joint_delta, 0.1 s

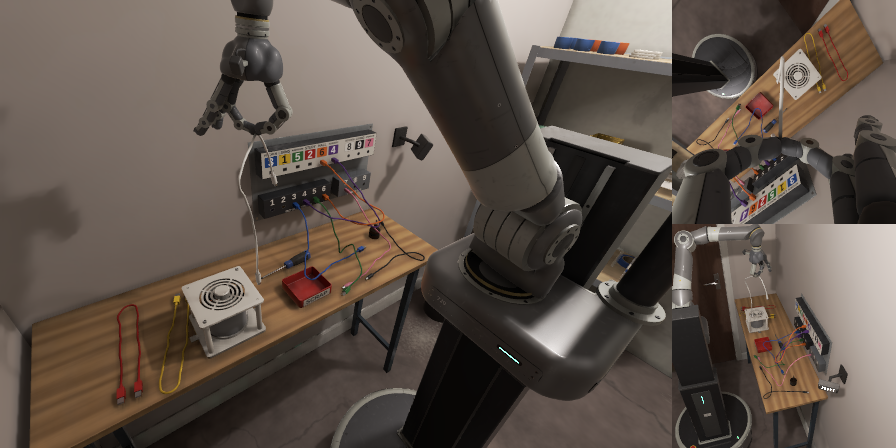R joints 8 42 -89 90 -101 -107 160, 304 -478 1340, 4 -3 -100, 73 -68 5, 0, tips 0 -14 158, 30 103 173, 0 4 162, -30 95 176. Torso joints 919. Base. Camera 568 162 1562, -52 -66 -55, -81 58 7

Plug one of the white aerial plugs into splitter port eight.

R506506475543483517477500t500519486i500505497m500469471r500500499 B500500500
